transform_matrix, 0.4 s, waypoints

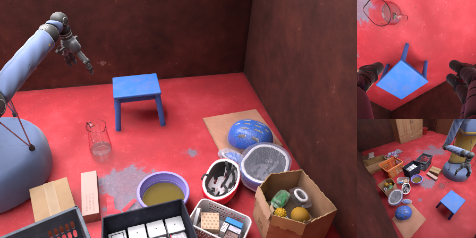R 517 -164 454, 22 -3 -98, 4 100 -2, 129, tips 0 -77 177, 15 74 178, -15 74 178. Camera -391 -1457 1293, 63 47 -62, 59 -80 -1
matrix: -0.975 0.044 0.219 0.517 0.039 0.999 -0.027 -0.164 -0.220 -0.018 -0.975 0.454; gripper: 0.129; thumb: 0.000 -0.077 0.177; index: 0.015 0.074 0.178; middle: -0.015 0.074 0.178

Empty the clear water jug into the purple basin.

matrix: -0.935 0.065 0.348 0.475 0.054 0.998 -0.042 -0.188 -0.350 -0.020 -0.937 0.426; gripper: 0.124; thumb: 0.000 -0.075 0.177
